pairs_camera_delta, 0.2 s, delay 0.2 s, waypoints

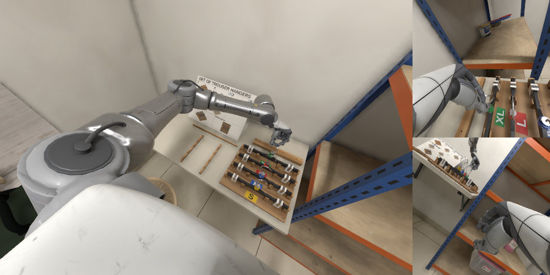R 301 661 468, 23 21 95, 41 -91 10, 26, tips 15 30 134, 25 71 135, 6 72 136, -11 72 131. L 353 39 702, 1 82 57, -100 3 -3, 0, tips 18 -43 122, 20 -56 123, 7 -48 68, -11 -46 60. Base. Head 33 51. Camera 1592, 0 -63 -78

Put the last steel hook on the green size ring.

R: position x=+0 y=+0 z=+0 rotation rx=-0.2 ry=-0.1 rz=-0.2 grip=+1 thumb thumb_x=+0 thumb_y=+0 thumb_z=+0 middle middle_x=+0 middle_y=+0 middle_z=-1 | L: position x=+1 y=+0 z=+1 grip=+1 thumb thumb_x=+0 thumb_y=-2 thumb_z=-1 index index_x=+0 index_y=+1 index_z=+0 middle middle_x=+0 middle_y=+1 middle_z=+0 ring ring_x=+0 ring_y=+0 ring_z=+0 | base forward=+0 left=+0 turn_left=+0.0 | head pan=+0.0 tilt=-0.4
